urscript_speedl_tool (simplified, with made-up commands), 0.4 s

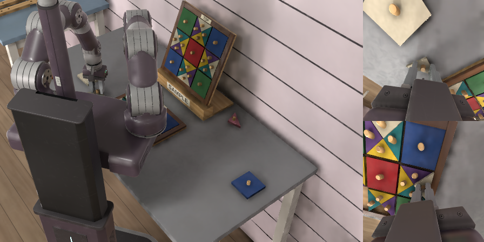R -113 1345 1331, 6 98 21, 88 5 -48, 13. L -351 1362 1609, 0 100 -1, 98 0 -18, 32. Base. Camera 1389, 1 69 72, 100 -1 0

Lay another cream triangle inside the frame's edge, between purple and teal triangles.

right: speedl(in_tool([0.006, -0.002, -0.031, 0.00, 0.00, 0.00]), a=5)
right: rq_move(255)
left: speedl(in_tool([0.000, 0.000, 0.000, 0.00, 0.00, 0.00]), a=5)
left: rq_move(169)
set_base([0.000, 0.000, 0.000])
